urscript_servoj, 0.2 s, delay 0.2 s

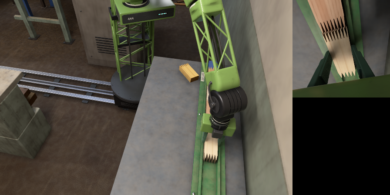R joints -3 61 72 0 47 31, 1052 49 29, 0 0 -100, 47 88 0, 47. Torso joints 726. Base. Camera 1419 -310 793, -64 17 -74, 27 96 -1
servoj([-0.0501, 1.0630, 1.2605, -0.0031, 0.8177, 0.5466])
rq_move(140)
set_torso([0.726])
set_base([0.000, 0.000, 0.0000])

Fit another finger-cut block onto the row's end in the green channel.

servoj([-0.0585, 1.0474, 1.3064, -0.0016, 0.7879, 0.5534])
rq_move(174)
set_base([0.000, 0.000, 0.0001])
